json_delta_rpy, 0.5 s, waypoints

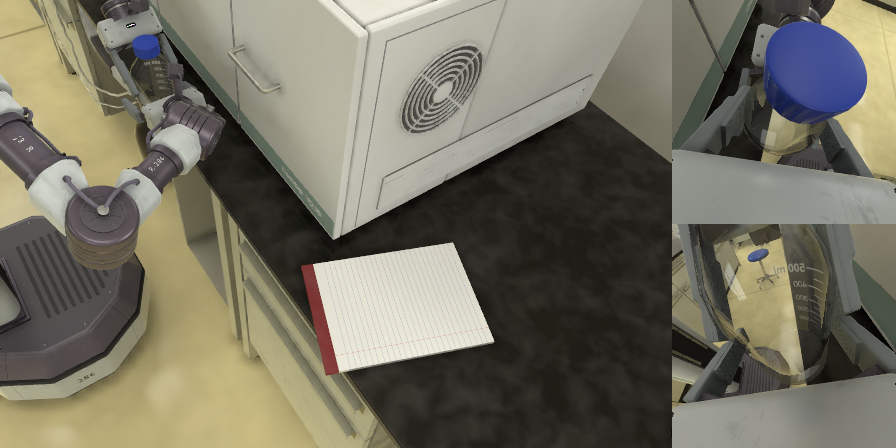R 387 -171 730, -3 94 -34, 100 3 1, 104. L 391 -197 776, 3 -80 -60, -100 -2 -1, 83. Camera 112 -1113 1562, 39 46 -80, 82 -57 8

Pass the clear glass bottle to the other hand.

{"right": {"position": {"x": 0.2, "y": -0.1, "z": 0.2}, "rotation": {"roll": 0.1, "pitch": 0.1, "yaw": 0.0}, "grip": 0.46}, "left": {"position": {"x": 0.0, "y": 0.3, "z": 0.7}, "grip": 0.70}}
